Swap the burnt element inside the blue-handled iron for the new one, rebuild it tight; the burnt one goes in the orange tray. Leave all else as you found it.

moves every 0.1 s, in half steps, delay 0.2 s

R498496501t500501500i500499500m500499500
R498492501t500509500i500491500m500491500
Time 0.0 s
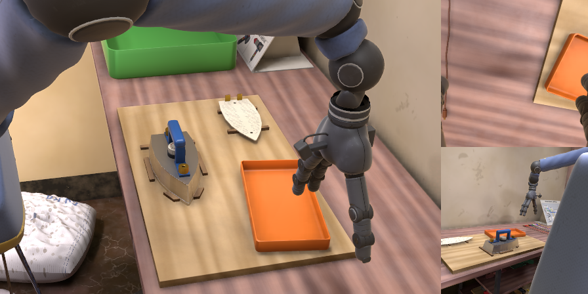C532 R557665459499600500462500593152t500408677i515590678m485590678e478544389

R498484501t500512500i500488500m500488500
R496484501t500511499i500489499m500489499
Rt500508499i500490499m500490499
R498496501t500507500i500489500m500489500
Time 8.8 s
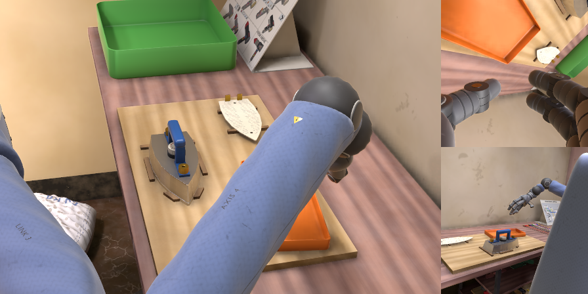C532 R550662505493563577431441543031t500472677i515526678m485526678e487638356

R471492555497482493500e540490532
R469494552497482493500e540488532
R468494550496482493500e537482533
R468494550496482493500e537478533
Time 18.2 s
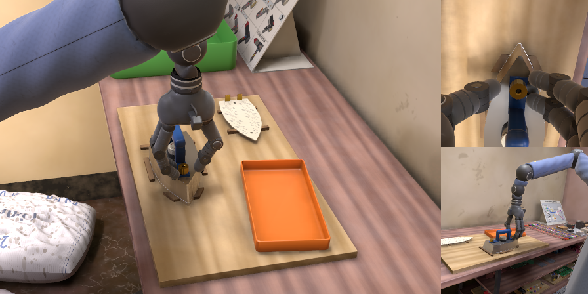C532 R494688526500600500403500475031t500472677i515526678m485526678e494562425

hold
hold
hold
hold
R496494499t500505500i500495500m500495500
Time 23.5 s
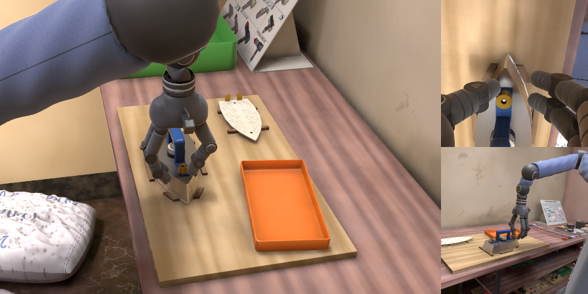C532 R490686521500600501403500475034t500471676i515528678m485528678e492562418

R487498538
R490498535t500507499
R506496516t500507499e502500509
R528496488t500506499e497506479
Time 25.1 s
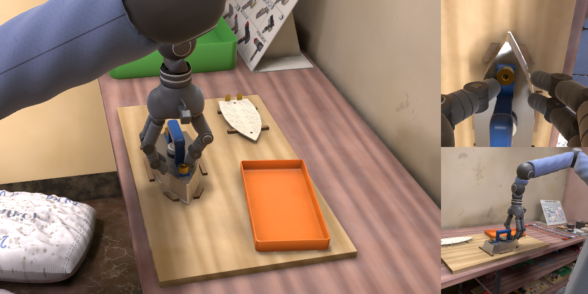C532 R491686528500600500403500475033t500473676i515528678m485528678e493561425

R481496469t500498500
R477496501
R481498528
R485498538
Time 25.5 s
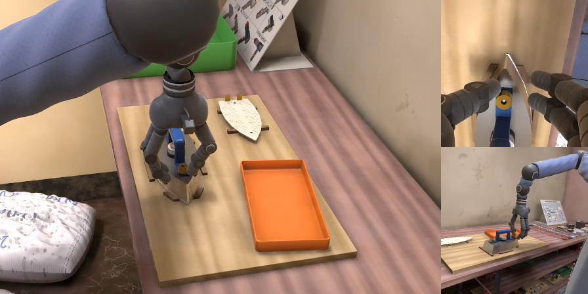C532 R489686522500600501403500475034t500471676i515528678m485528678e492562419

R487498538
R490498535t500507499e507496530
R507498514t500507499e502500509
R528496486t500506499e497508477
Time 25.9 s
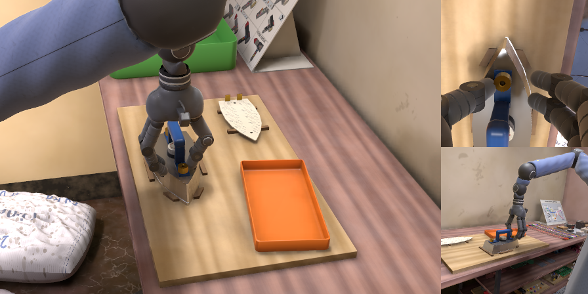C532 R488686529500600500403500475037t500468677i515528678m485528678e494560427

R525498463t500501500
R501498451t500499500
R483498469t500498500
R477496501
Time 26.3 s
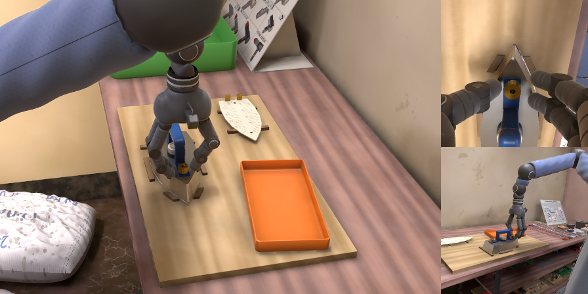C532 R492686524499600500403500475032t500473676i515528678m485528678e493561423

R481498528
R485498538
R487498538e508494535
R490498533t500507499e505494530
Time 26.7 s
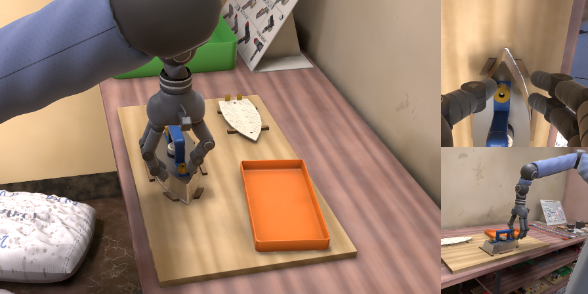C532 R489686524500600500403500476039t500466677i515528678m485528678e492562421

R505496514t500507499
R528496488t500505499
R525498463t500501500
R501500451t500499500
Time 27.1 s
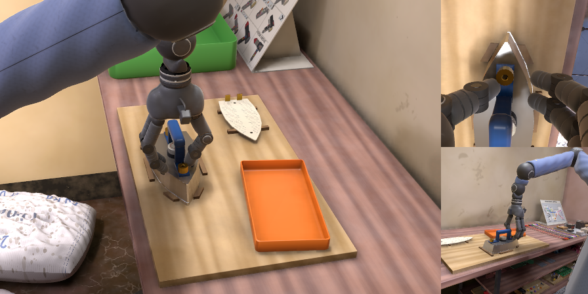C532 R490686528500600500403500475033t500472676i515528678m485528678e493561425

R483498469
R477496501
R481496526t500499500e506492526
R485498536e508492535
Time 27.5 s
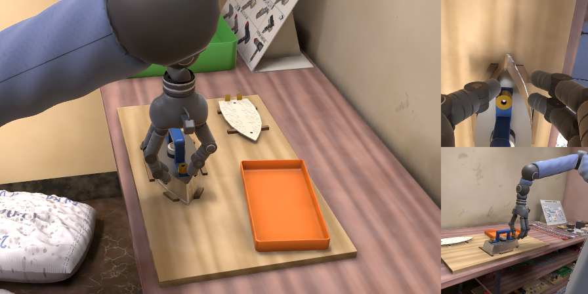C532 R490686521500600501403500475033t500472676i515528678m485528678e492562418

R487498538e508496535
R490498535t500507499e510500529
R506496516t500507499e504504507
R528498488t500506499e501512480
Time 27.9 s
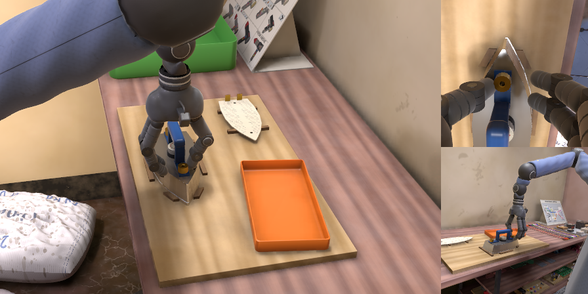C532 R488686528500600500403500475038t500467677i515528678m485528678e493560425

R530500476t500501500
R516498485t500499500
Rt500498500
hold
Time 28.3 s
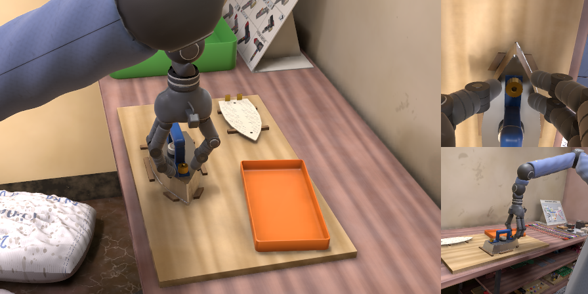C532 R493686526499600501403499475032t500473677i515528678m485528678e493561424

hold
R493496488
R483496467
R476496472
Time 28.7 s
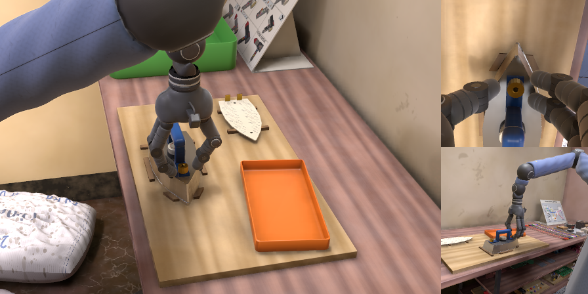C532 R492686525500600500403500475034t500471677i515528678m485528678e493561423

R475498500
R481498526
R485498538e508492537
R486498540t500505499
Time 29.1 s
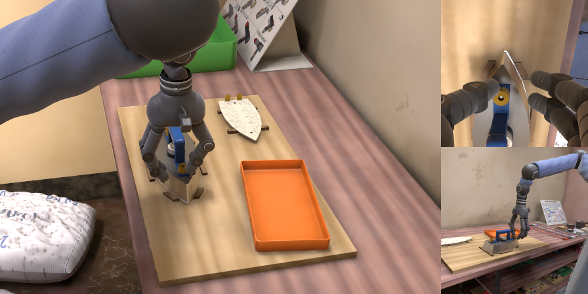C532 R489686523500600500403500476038t500467677i515528678m485528678e492561421

R490498535t500507499
R507498514t500507499
R528498486
R525498463t500501500
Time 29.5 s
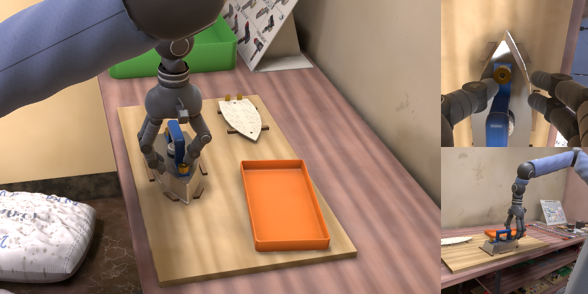C532 R488686530500600500403500475034t500471677i515528678m485528678e494560428

R501498451t500499500e486510447
R483498469
R475496500
R481498526t500499500
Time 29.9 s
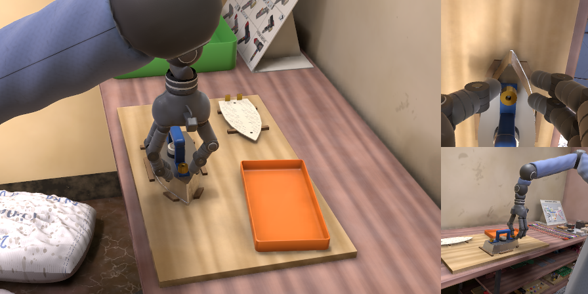C532 R490686521500600501403500475033t500472677i515528678m485528678e492562419

R485498538
R487498538t500505499
R490498535t500507499
R507498514t500507499
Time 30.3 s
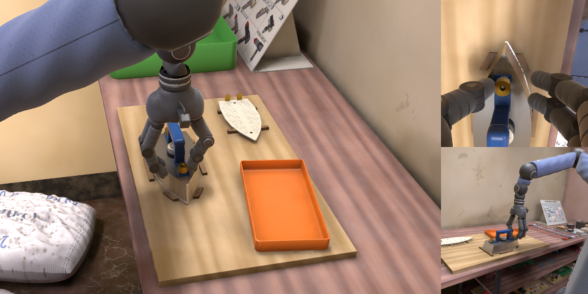C532 R488686526500600500403500476040t500466678i515528678m485528678e493561423

R528498486t500505499e498506481
R525498463t500500499
R501498451t500499500
R481498469
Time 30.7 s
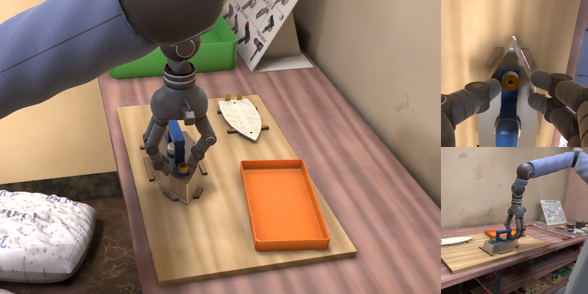C532 R492686526499600500403500475032t500473676i515528678m485528678e493561423

R477496501t500499501
R481498528t500499500
R485498538
R487498538t500504499
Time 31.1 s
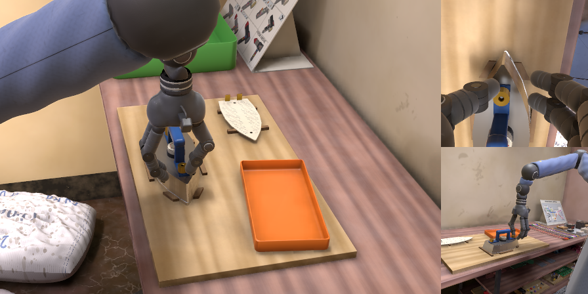C532 R489686523500600500403500475038t500467678i515528678m485528678e492561421

R490498535t500507499e505494532
R507498514t500507499e502498511
R528496488t500505499
R525496463t500501500
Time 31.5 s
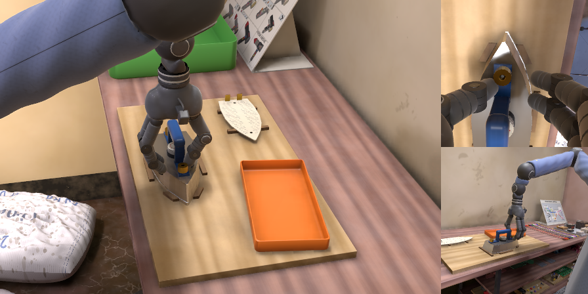C532 R488686529500600500403500475034t500471677i515528678m485528678e493559428

R501498451t500499500
R483498469
R477498501
R481498528t500499500
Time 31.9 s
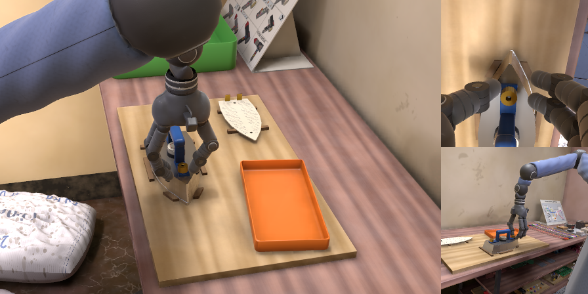C532 R490686521500600501403500475033t500472677i515528678m485528678e492562419

R485498538
R487498538t500504499e506492534
R490498533t500507499e505494532
R507496514t500507499
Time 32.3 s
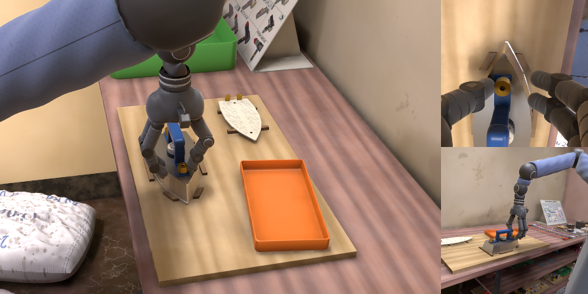C532 R488686527500600500403500475040t500466678i515528678m485528678e493561423

R528496488
R525498463t500500499
R501498451t500499500
R481498469t500498500
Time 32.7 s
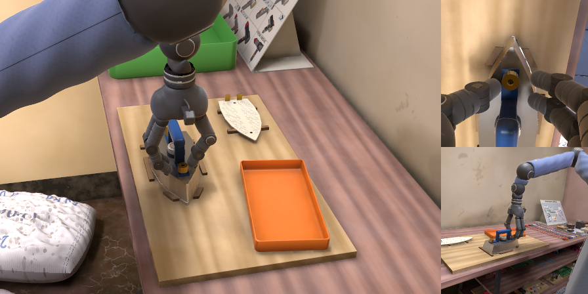C532 R491686527500600500403500475033t500473677i515528678m485528678e493560426

R477496501
R481498526
R485498538e506490536
R487498538t500505500
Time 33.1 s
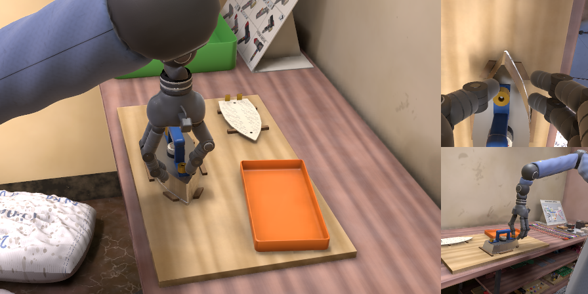C532 R489686523500600500403500475037t500469677i515528678m485528678e492562420

R490496535t500507499
R507498514t500507499
R528498486t500505499
R525498463t500501500
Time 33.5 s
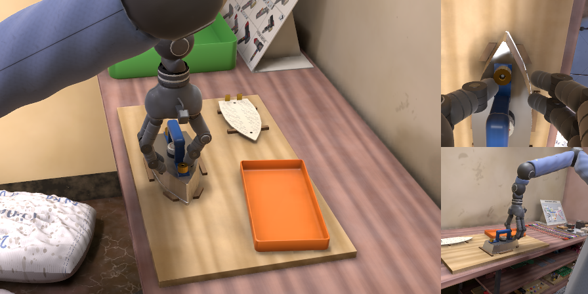C532 R488686529500600500403500475034t500471677i515528678m485528678e493560428

R501498451t500499500
R483498469t500498500
R477496501e497494503
R481496528
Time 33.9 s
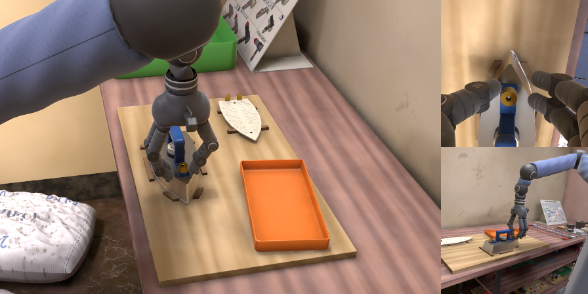C532 R490686521500600501403500475033t500472677i515528678m485528678e492562418

R485498538
R487500538
R490498533t500507499
R507496514t500507499
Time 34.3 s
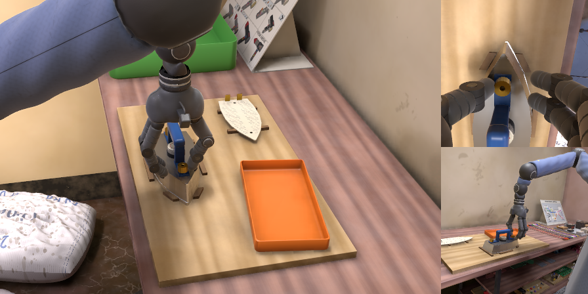C532 R488686526500600500403500476040t500466678i515528678m485528678e492560424

R528496488t500504499
R525498463t500500499
R501500451t500499500e486508447
R481498469e489500469
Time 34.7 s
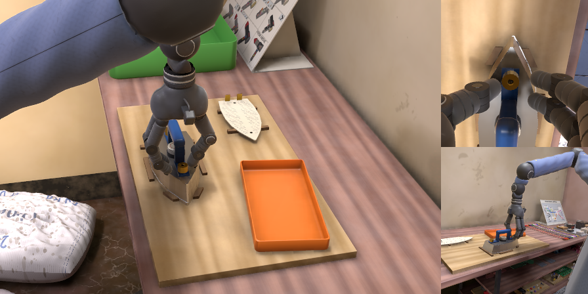C532 R492686526499600500403499475033t500473676i515528678m485528678e493561423

R475496500
R481498526
R485500536
R487498538
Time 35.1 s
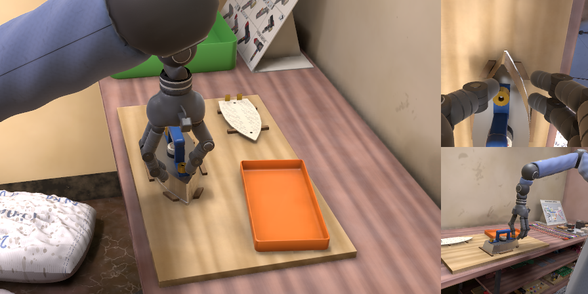C532 R489686523500600500403500476038t500467677i515528678m485528678e492560422

R490496535t500507499
R506496516t500507499
R528498488t500506499
R530498476t500501500e495510470
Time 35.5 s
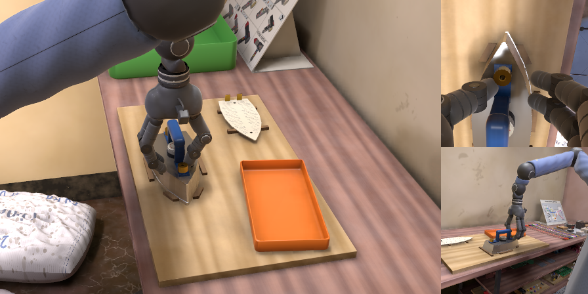C532 R488686529500600500403500475034t500471677i515528678m485528678e494560427

R516498485t500499500
Rt500498500
Rt500498500
hold
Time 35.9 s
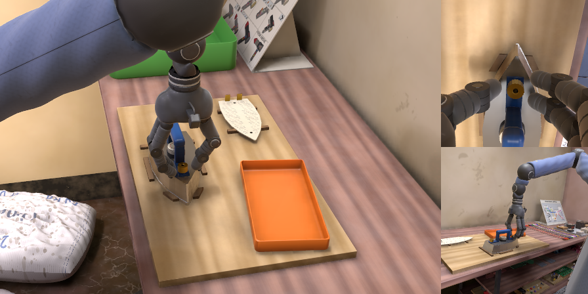C532 R493686526499600501403500475033t500472677i515528678m485528678e493561424

R493498488
R483498467499500498500
R476498472
R476498498
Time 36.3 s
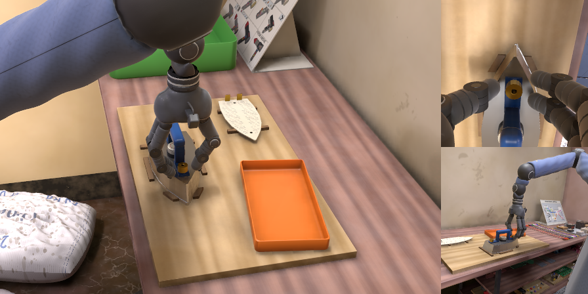C532 R491686523500600500403500475034t500471677i515528678m485528678e492561421

R481498526
R485498538
R486498540t500505499e509496533
R490498535t500508499e508496529
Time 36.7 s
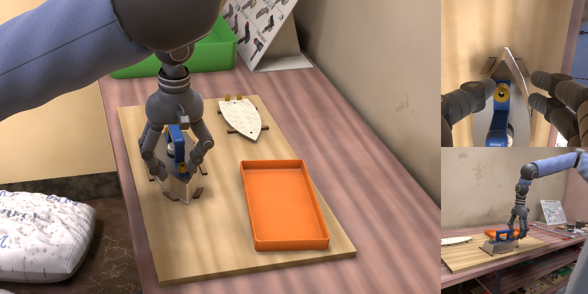C532 R489686525501600500403501476040t500465678i515528678m485528678e492560422

R507496514t500508499e505504505
R530498487t500504499e500512475
R525498463t500499500e493514451
R501498451t500498500e489512444
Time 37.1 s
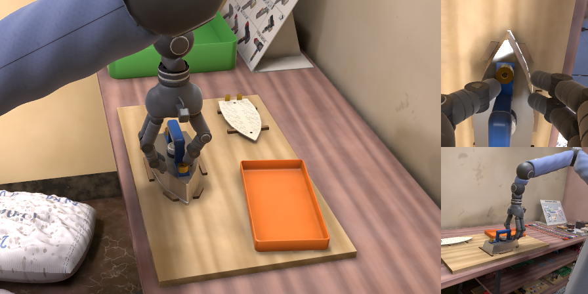C532 R489686529501600499403501475032t500473677i515528678m485528678e493559429

R481496469e492506463
R477498501e502502499
R481498526e509498525
R485498538e509496533
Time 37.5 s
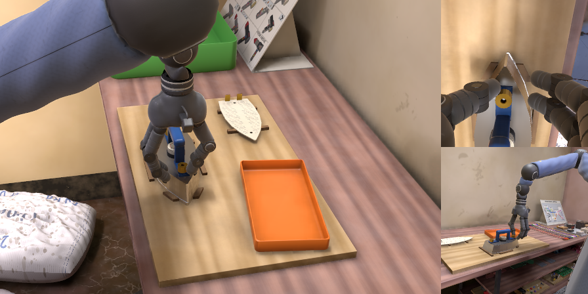C532 R489686522501600500403501475035t500470677i515528678m485528678e492561421

R487498538t500505499e509498533
R490498535t500507499e510500529
R506498516t500507499e507504506
R528498488t500504499e502512476
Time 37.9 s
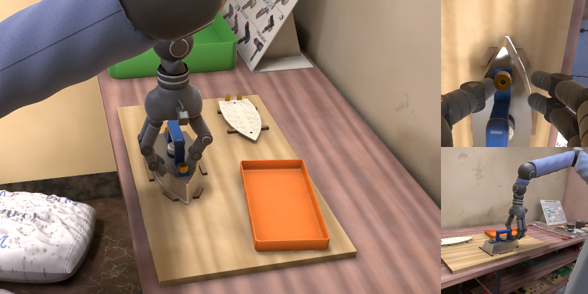C532 R488686528501600499403501475038t500468677i515528678m485528678e493559427

R525498463t500500499e495516452
R501498451t500499500e489512444
R481496469
R475496500
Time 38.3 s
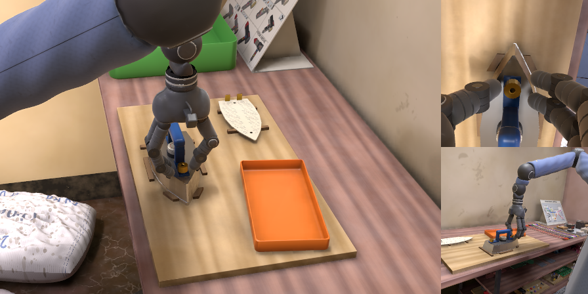C532 R492686525500600500403500475033t500472676i515528678m485528678e493560424

R481498526t500499500
R485498538
R486498540t500505499
R490498535t500507499
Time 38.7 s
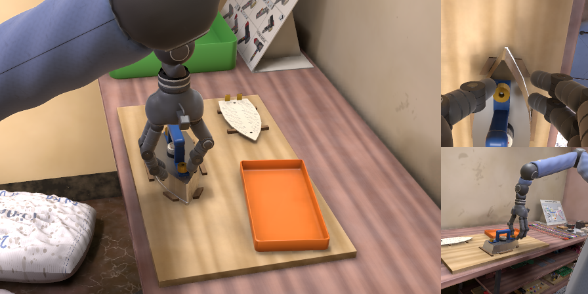C532 R488686526501600500403501476040t500465678i515528678m485528678e492560424

R507498514t500507499
R530498487t500504499e499508477
R525498463t500500499e493510453
R501498453t500499500e489510444
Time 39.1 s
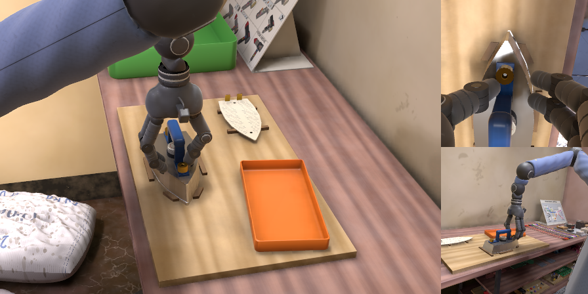C532 R489686529501600499403501475033t500472677i515528678m485528678e493560428

R481496469e492508463
R477496501e500500498
R481498526e507496524
R485498538e509496533
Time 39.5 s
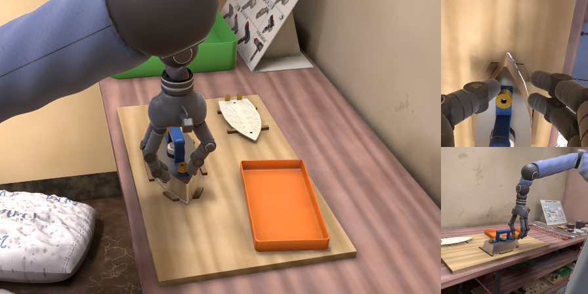C532 R489686522501600500403501475035t500470677i515528678m485528678e492560421

R487498538e511500531
R490498535t500507499e510498529
R505498515t500507499
R528498488t500504499
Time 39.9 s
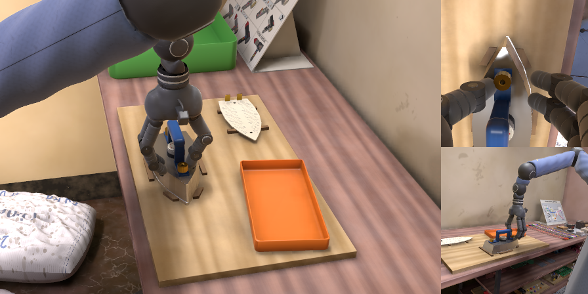C532 R488686528501600500403501475038t500468677i515528678m485528678e493559427

R525498463t500500499
R501498451t500498500
R483496469
R477496501
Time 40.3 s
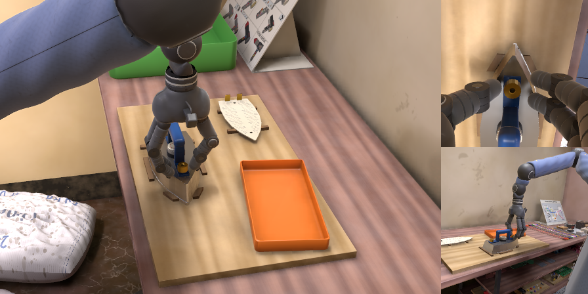C532 R492686525500600500403500475033t500472676i515528678m485528678e493560424

R479498528e507494524
R485500538e509494533
R487498538t500505499e509496533
R490498533t500508499e510500529
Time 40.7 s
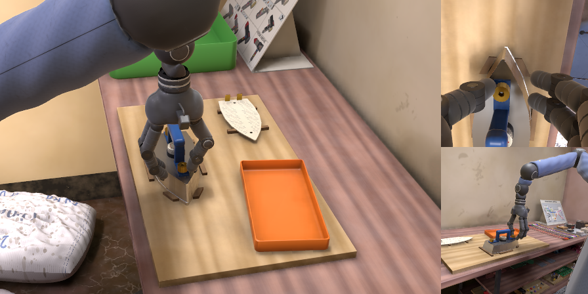C532 R488686526501600500403501476040t500465678i515528678m485528678e492559425

R508498510500496500500t500508499e506506501
R530498476502490500500t500504499e498516467
R533498465502492500500t500500499e493514451
Rt500498500e496508472
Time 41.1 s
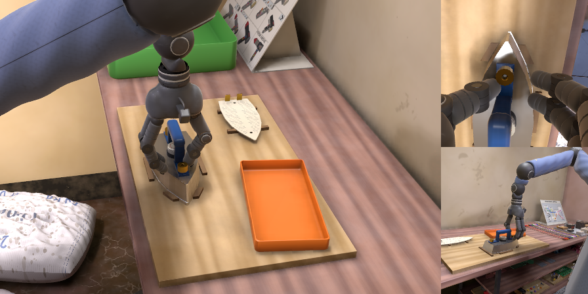C532 R489686529501600499404500473033t500473677i515528678m485528678e493559428

R500498498
R497498505498498500500
hold
hold
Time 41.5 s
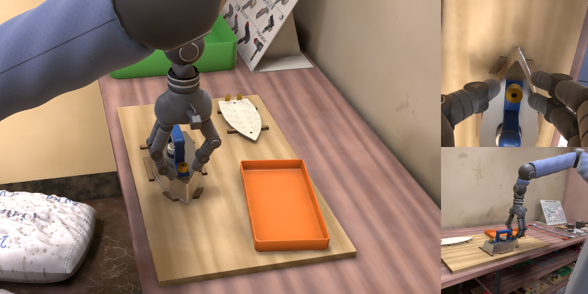C532 R493686525500600500404500471034t500471676i515528678m485528678e492560423

hold
hold
R487494485500506500500
R477494474500512500500
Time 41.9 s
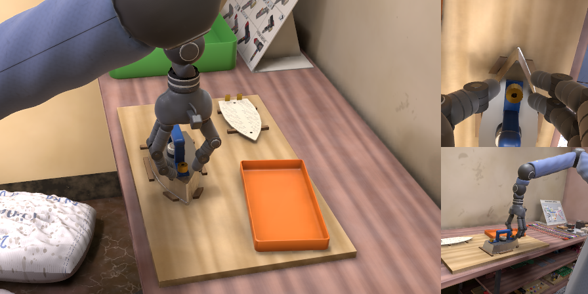C532 R493686525500600500405500470034t500471676i515528678m485528678e492560423

R476494488
R480496514
R484498531
R485498538500500500500
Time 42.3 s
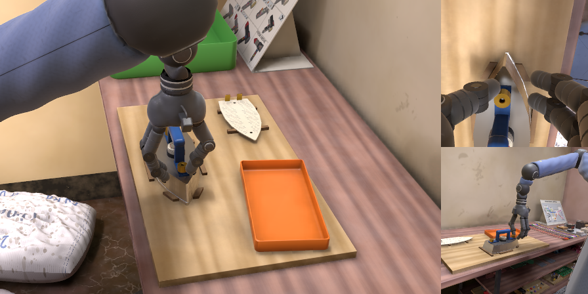C532 R489686522500600500403500475036t500469677i515528678m485528678e492560421

R487498538t500505499
R495498528t500507499e505498524
R518498494500494500500t500506499e499504487
R535498467500490500500t500502500e495512460
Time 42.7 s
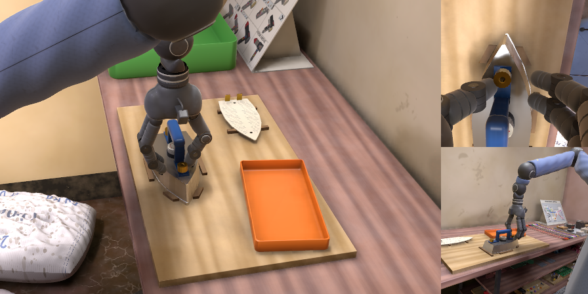C532 R487686529500600500403500475036t500469677i515528678m485528678e493559427

R526498469502492500500t500499500e495514460
R509498488
hold
hold
